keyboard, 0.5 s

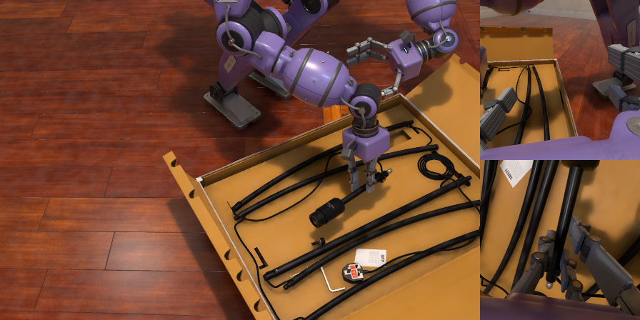R 252 1062 796, 8 96 -25, -56 25 79, 15. L 253 915 1044, -94 19 -28, -32 -25 92, 128. Camera 1184, -6 76 64, 100 8 0

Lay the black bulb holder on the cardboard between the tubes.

R> a8 f30 w4 e10 j1 x15
